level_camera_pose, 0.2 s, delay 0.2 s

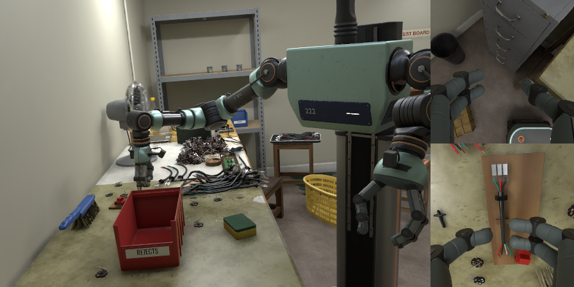R -278 439 1276, 0 100 0, -16 0 -99, 19, tips 0 -20 129, 12 16 130, -12 16 130. L 272 331 618, -43 83 -36, -67 -3 74, 47, tips 0 33 145, 12 -31 146, -12 -31 146. Base. Camera 502, -2 23 97, 100 7 0
R431610569500600500484500401019t500500500i500500500m500500500 L568583405457583464433497574047t500500500i500500500m500500500 B500500500

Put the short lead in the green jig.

R431622569500600500485500401018t500501501i500502500m500502500
